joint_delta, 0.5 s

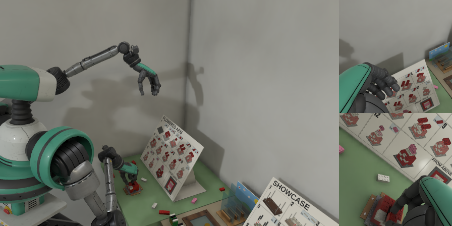R joints 13 24 -35 124 -11 -100 67, 422 -145 50, 2 1 -100, 86 -51 1, 4, tips 14 34 124, 16 60 125, 7 45 63, -10 43 56, -22 42 51. L joints 125 -11 -81 35 111 -79 26, 510 -197 499, -27 -22 -94, -82 57 10, 45, tips 15 -17 124, 21 -77 125, 4 -77 125, -13 -77 122, -28 -80 109. Torso joints 267. Base. Camera -427 -862 878, 79 47 -38, 52 -85 3

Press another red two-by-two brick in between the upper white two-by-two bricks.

R498501495491498510498496t502511497i502490497m500499500r500500500l501500500 L500499500499500500500501t500500500i500500500m500500500l500500500 B500500500
